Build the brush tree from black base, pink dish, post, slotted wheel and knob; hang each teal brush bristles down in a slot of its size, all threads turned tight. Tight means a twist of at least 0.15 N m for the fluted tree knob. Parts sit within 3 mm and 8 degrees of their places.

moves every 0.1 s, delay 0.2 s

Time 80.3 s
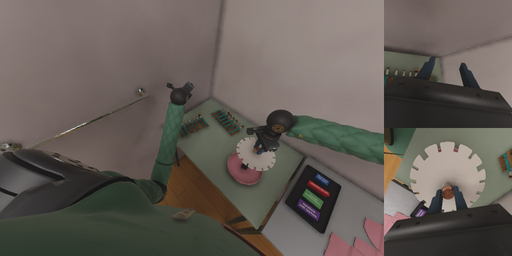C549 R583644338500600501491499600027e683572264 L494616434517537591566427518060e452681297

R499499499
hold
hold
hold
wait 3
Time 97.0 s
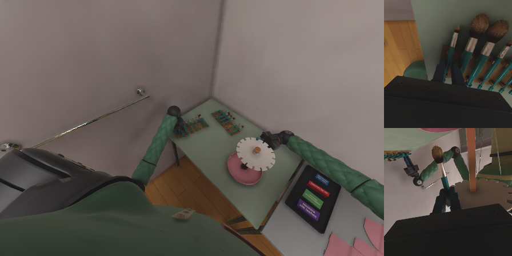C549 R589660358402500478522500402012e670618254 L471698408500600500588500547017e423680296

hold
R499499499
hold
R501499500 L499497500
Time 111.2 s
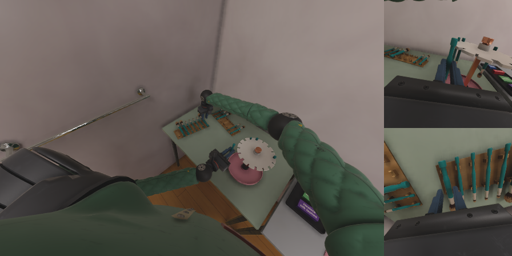C550 R525689437500600500412500453025e594598337 L558659349578500562562500422011e394673286

hold
R502498498 L502499498
R503497498 L503499498
L502499498
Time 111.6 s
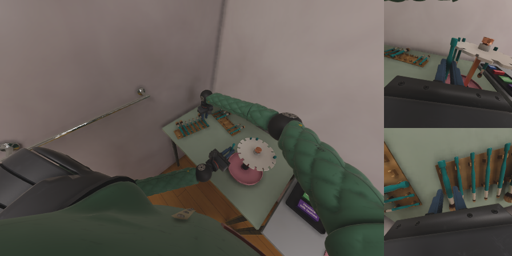C550 R525689437500600500412500453025e595598337 L558659349578500562562500422011e394673286

R501498498
hold
hold
R500503497 L506498497
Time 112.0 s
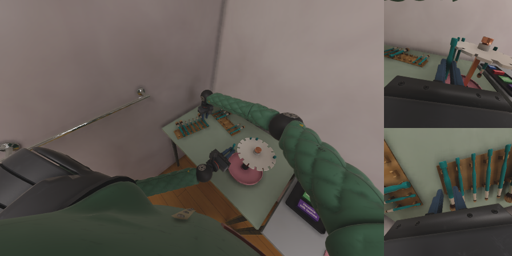C550 R525689437500600500412500452025e595598337 L559659349578500562562500422011e394673286

R500507496 L511498495
R501511496 L513499494e513505505
R501511498 L512500494e512504505
R501511497 L511500495e511503503
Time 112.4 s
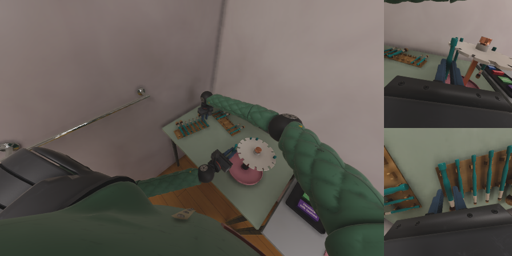C550 R525693436500600500412500453025e594599336 L563658347578500562562500422011e397674286

R500509497 L509501496e510503502
R501507497 L505502497e506502502
R500504498500500500487 L501503498500500500504e502501502
R501501499 Le501500502
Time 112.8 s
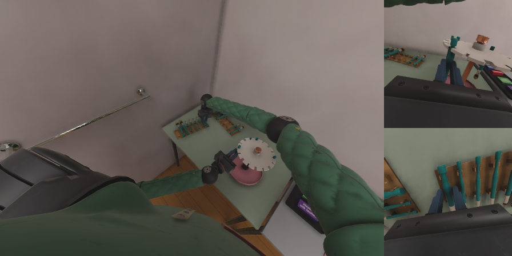C550 R525697436500600500412500452025e593602336 L566659346578500562562500422011e401676285

hold
hold
R501495498 L499499498
R501484498500501500500 L490499493
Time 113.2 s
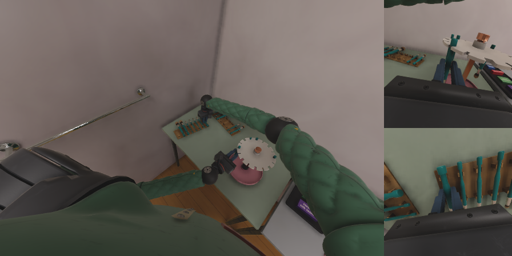C550 R525698436500600500412500452016e593602336 L565660346578500562562500422015e401676285

R505471495499503499500 L478499490500500501500
R521467479493513498500 L467499499496500506500e464478525
R539469464488524496500 L461500512491500512500e458465557
R545477460486527497500 L470501525487499517500e470461577
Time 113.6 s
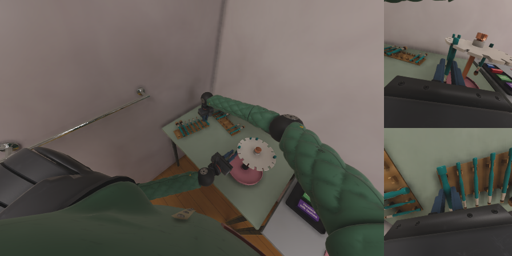C549 R529688433502600496408500460016e599598336 L557660344578504562562500422015e392672286

R540484464486525498500 L485502528485499519500e491465578
R540484464485525499500 L491501532483498521503e504469572
R542483461485526500500 L493503536482497522500e515474564
R544482457484528502500 L494503540480495524500
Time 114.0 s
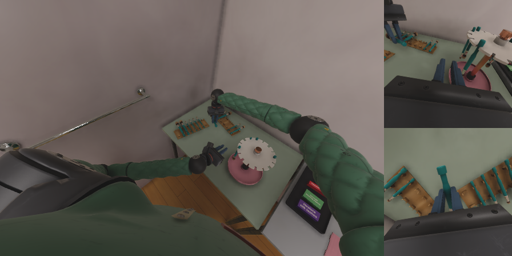C550 R546681417500597476400499497016e617596329 L547661356571537559564500423018e384657314

R546483454484530504500 L497504545478493524500
R548484454484530505500 L499505551477490524500
R551484453483532507500 L501506557476485522500
R549484454484532510500 L504507556477481519500e560491539
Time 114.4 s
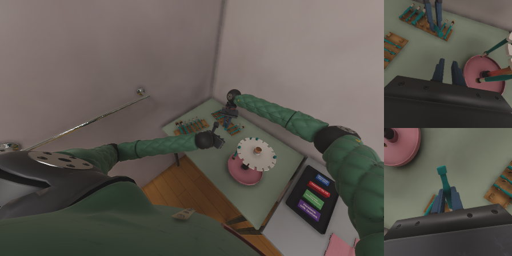C550 R566674399482589459408499538016e638598314 L545664376547575548572500430018e397649339

R548486454486531512500 L505508555479476515500e561495530
R547486454488531513500 L506508553481473512500e561498522
R548487454489532514500 L506510551482470508500e560500515
R547487456491531514500 L506510546486468505500e554500510
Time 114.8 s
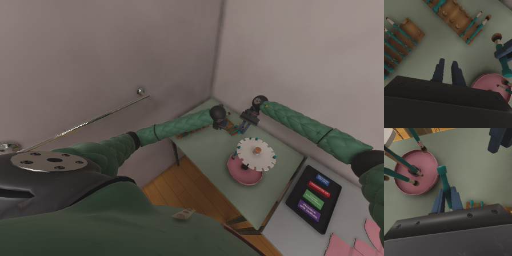C550 R588667378445573459439499580016e660602287 L546668403512596527593499463018e420646352

R547489455492531515500 L505511544488466503500
R543490455494530517500 L506510541491466501500
R539491451496531518500 L505511539493464499500
R532491447498531517500 L505511537495464499500
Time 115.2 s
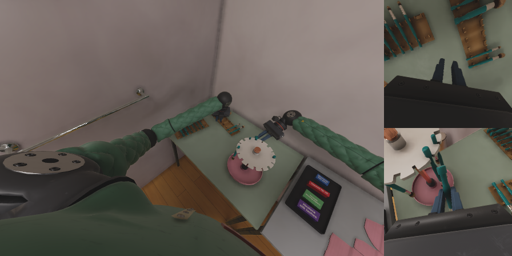C550 R605664363420557480475499597016e677604253 L548672420500599513600500505018e439647355

R519491446500529516500 L504510532496467498500
R510493444502529516500e512479416 L503510530497467498500
R498494448504527515500e510468430 L502510527499469498500
R490495452505526514500e507465443 L503509525500471499500
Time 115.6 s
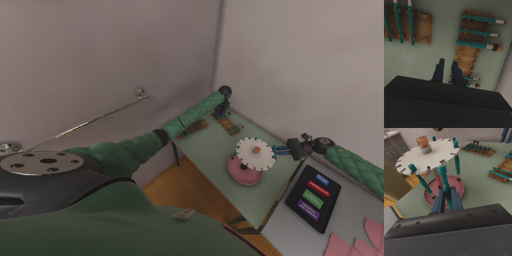C549 R614660338408533523524499597016e685598213 L550677436498600503582500557018e453647356

R482496455505525513500e503471453 L502509524500472499500e528491504
R476497464505522511500e499482466 L502507521500474499500e525491504
R472498474506519509500e497494478 L501506517500477499500e522493502
R471498478506518508500e496502484 L502506515500479499500e522493502
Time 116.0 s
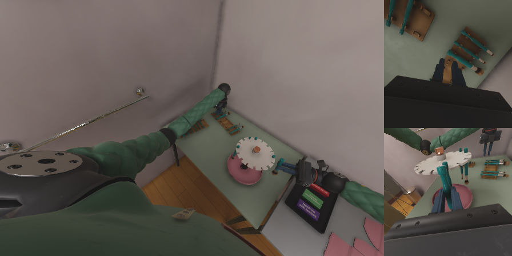C549 R608659323416516552553499585016e687584191 L552680445498600501557501582018e463645357

R472498481506517508500e495508488 L503506517501476499500e524491503
R472497486506516507500e493516491 L503506521501470499500e527488504
R478498492504512504500 L502508523501466499500e529485505
R490499496 L503508522501466499500e530483506
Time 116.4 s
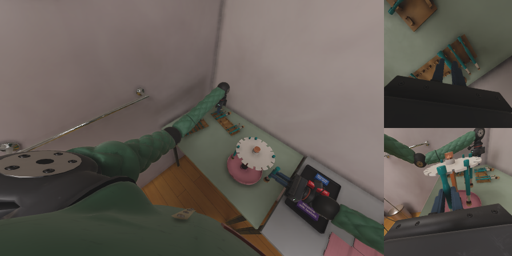C549 R595658314433501574574500567016e685586184 L553684455499600500516500599018e471642357

R497498499501501500500 L503508522501465500500e534482505
L503508522500465500500e534479506
L503506517500470500500
L501503513501478500500
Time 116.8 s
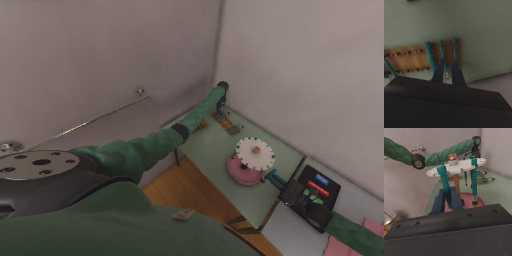C549 R594658314435500576576500565016e684588183 L555688464500600499466501594018e483636359

L500502507501486500500
L498499503
L499498500501498500500
R499499499
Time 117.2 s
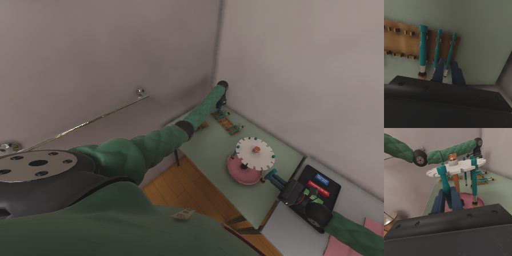C549 R594658314434500576576500566016e684588183 L555689467500600500450500587018e487633360

L499499499
hold
hold
hold
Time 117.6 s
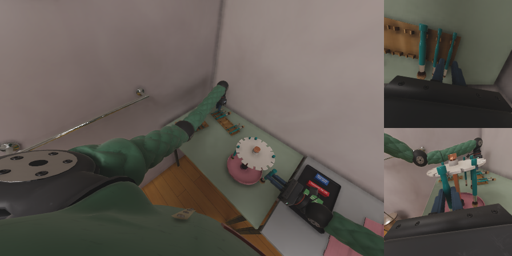C549 R594658314434500576576500566016e684588183 L555689467500600500450500587018e487633360

hold
R497499500 L497497499
R496499501
R497499500
hold
L498498499
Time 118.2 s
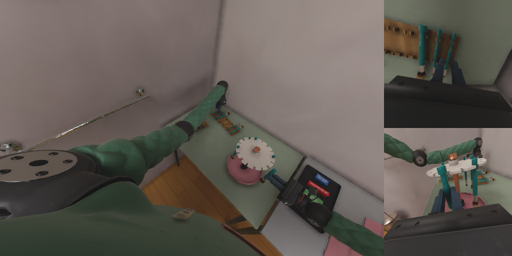C549 R593659314434500576576500566016e684588183 L555689467500600500450500587018e486634360

hold
R498498502 L497502499
R496497506 L496506499
R495498510 L496510499
R494499511 L497511499500499499500
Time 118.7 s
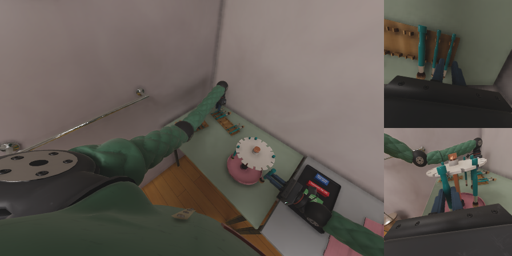C549 R593658316434500576576500566016e684589184 L554690467500600500450500587018e486634360

R494500510 L498512498
R494500508 L498511498500500500500
R496501504 L498507498
R497502501500500500510 L498504499500500500489
